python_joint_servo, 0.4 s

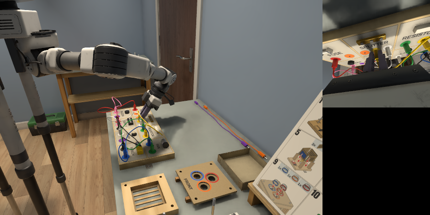R joints 54 97 -111 105 -62 94 45, 591 -40 847, -59 -1 -81, 0 -100 1, 12. Torso joints 650. Base. Camera 455 -869 1285, 25 87 -43, 96 -28 -3
arm.servo_j([0.938, 1.687, -1.934, 1.830, -1.088, 1.634, 0.790])
arm.gripper.move(0.012)
torso.move(0.650)
base.move(0.000, 0.000, 0.000)

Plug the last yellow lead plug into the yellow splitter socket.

arm.servo_j([0.935, 1.687, -1.936, 1.826, -1.085, 1.635, 0.787])
arm.gripper.move(0.000)
